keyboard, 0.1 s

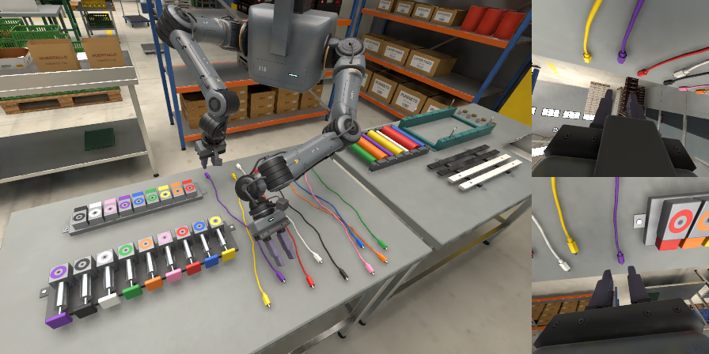R -174 591 753, -19 94 28, -84 0 -55, 28. L 92 589 363, 48 58 -66, 81 0 59, 28. Base. Camera 678, 5 65 76, 100 -7 0

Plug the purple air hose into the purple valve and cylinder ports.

R> a2 f7 L> a2 f8
